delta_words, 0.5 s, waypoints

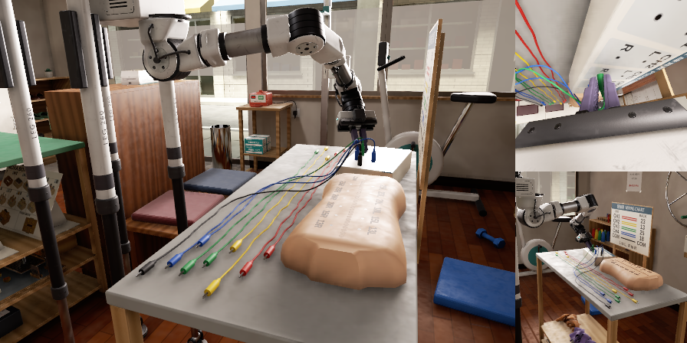R 303 269 1079, 4 74 -67, 100 0 6, 11. Base. Camera 1130, -1 30 96, 100 3 0

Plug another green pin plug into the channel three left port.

R up 12 away 9 tipaway 1 open 11 B500500500
